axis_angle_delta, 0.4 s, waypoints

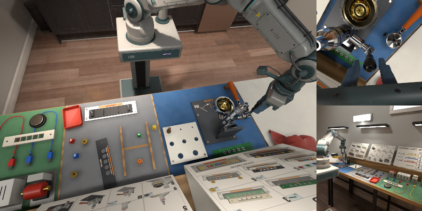R 606 408 201, -1 0 -100, -71 71 1, 37. Base. Camera 826 -70 707, -48 14 -87, 18 98 6

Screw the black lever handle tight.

position: -0.1 0.0 0.0; rotation: 0.00 0.00 1.00 35.9
base: 0.0 0.0 0.0
